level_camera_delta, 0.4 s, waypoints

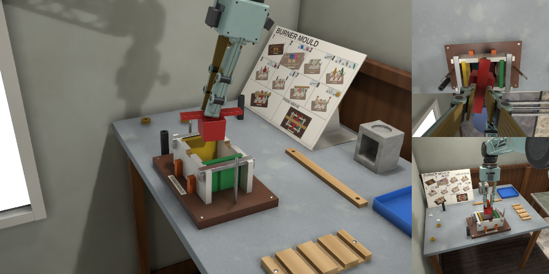R 15 357 874, -26 97 -6, 25 1 -97, 23. Base. Camera 571, 0 45 89, 100 0 0

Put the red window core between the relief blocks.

R499564496499480500488
